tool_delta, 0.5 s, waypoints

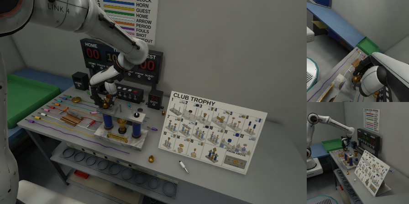R -189 434 516, 0 100 -1, -99 1 17, 17, tips 19 49 176, 34 86 178, 8 87 177, -14 57 87, -30 57 78. Base. Camera 634, 5 62 78, 100 -8 0

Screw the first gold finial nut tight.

R501499500499499575485t506522493i498489496m500489495r500502493l499502495 B500500500
